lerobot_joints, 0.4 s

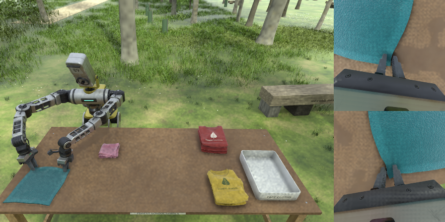R joints 95 38 -104 64 -74 73 -64, 581 -254 755, 9 17 -98, 99 -6 8, 20. L joints 88 -12 -93 24 -83 78 -59, 597 -47 756, 8 -18 -98, -99 6 -9, 16. Torso joints 228. Base. Camera 1523 551 1803, -84 3 -54, 3 100 2
{"right_j1.pos": 94.8, "right_j2.pos": 38.2, "right_j3.pos": -104.1, "right_j4.pos": 63.9, "right_j5.pos": -74.5, "right_j6.pos": 72.8, "right_j7.pos": -63.9, "right_grip.pos": 18, "left_j1.pos": 88.2, "left_j2.pos": -12.0, "left_j3.pos": -92.5, "left_j4.pos": 23.8, "left_j5.pos": -83.0, "left_j6.pos": 78.1, "left_j7.pos": -59.1, "left_grip.pos": 15, "t1.pos": 228.2, "forward.pos": 0.0, "left.pos": 0.0, "turn_left.pos": 0.0}

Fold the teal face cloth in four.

{"right_j1.pos": 93.8, "right_j2.pos": 36.2, "right_j3.pos": -103.9, "right_j4.pos": 60.1, "right_j5.pos": -73.8, "right_j6.pos": 73.6, "right_j7.pos": -66.1, "right_grip.pos": 5, "left_j1.pos": 87.3, "left_j2.pos": -19.5, "left_j3.pos": -91.8, "left_j4.pos": 7.9, "left_j5.pos": -82.3, "left_j6.pos": 78.8, "left_j7.pos": -67.5, "left_grip.pos": 5, "t1.pos": 227.7, "forward.pos": -0.2, "left.pos": 0.0, "turn_left.pos": 0.0}
